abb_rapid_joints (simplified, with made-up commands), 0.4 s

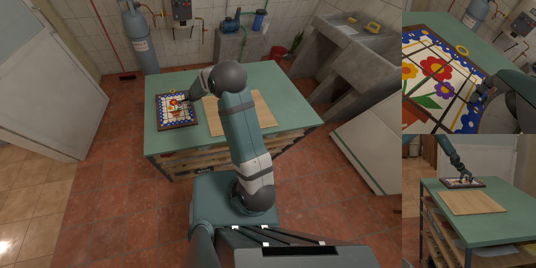R joints -22 44 98 0 12, 638 256 28, -2 13 -99, 98 21 0, 38, tips 16 13 111, 16 86 118, 7 46 63. Torso joints 607. Base. Camera 7 172 722, 50 -1 -87, -2 -100 0
MoveAbsJ [-21.9,44.1,97.8,0.2,12.3], v10, fine, tool0;
g_MoveTo 38.2;
Set_thumb [15.7,12.5,111.2];
Set_index [15.7,86.0,117.7];
Set_middle [6.6,45.5,62.6];
Set_torso [607.4];
Set_base [0.0,0.0,0.0];

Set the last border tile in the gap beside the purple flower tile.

MoveAbsJ [-22.3,32.7,101.3,12.6,9.3], v200, fine, tool0;
g_MoveTo 48.4;
Set_thumb [15.0,3.7,123.1];
Set_index [15.4,90.2,124.6];
Set_middle [6.6,44.2,72.8];
Set_base [0.1,0.0,0.0];
